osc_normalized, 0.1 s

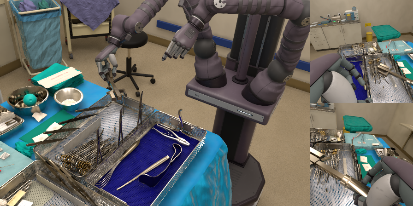R 588 -399 189, 20 37 -90, 85 -52 -2, 0, tips 17 38 137, 16 49 138, 7 37 65, -9 37 56, -23 35 52. L 526 -170 355, 10 -49 -87, -98 -21 0, 15, tips 15 -20 140, 15 -64 140, 7 -35 80, -9 -32 70, -22 -32 63. Camera 1527 366 946, -70 -40 -59, -53 85 5

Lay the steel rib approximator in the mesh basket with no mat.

[0.037, 0.024, -0.053, -0.008, 0.002, -0.068, 1.00, 0.000, 0.000, 0.000, 0.000, 0.000, 0.000, 0.000, 0.000, 0.000, 0.000, 0.000, 0.000, 0.000, 0.000, 0.000, -0.006, 0.041, 0.001, -0.017, -0.003, 0.022, 0.74, 0.000, 0.000, 0.000, 0.000, 0.000, 0.000, 0.000, 0.000, 0.000, 0.000, 0.000, 0.000, 0.000, 0.000, 0.000]
